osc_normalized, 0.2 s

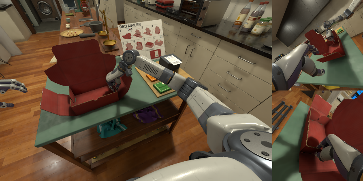R 592 -101 820, -6 3 -100, 31 95 2, 0, tips 12 40 123, 17 50 125, 7 45 63, -10 43 56, -21 41 50. L 585 297 946, 18 -49 -85, -29 80 -52, 65, tips 15 -7 125, 23 -86 125, 6 -88 125, -10 -40 66, -21 -39 60. Base. Camera 120 -32 1288, 64 -28 -72, -40 -91 0

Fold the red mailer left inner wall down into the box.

[0.000, 0.000, 0.000, 0.000, 0.000, 0.000, 1.00, 0.000, 0.000, 0.000, 0.000, 0.000, 0.000, 0.000, 0.000, 0.000, 0.000, 0.000, 0.000, 0.000, 0.000, 0.000, -0.005, 0.032, -0.083, -0.095, -0.035, 0.009, 0.03, 0.003, -0.056, -0.004, 0.000, 0.035, -0.001, 0.001, 0.020, 0.000, 0.000, -0.003, -0.006, -0.001, -0.001, -0.007, 0.000, 0.000, 0.000]
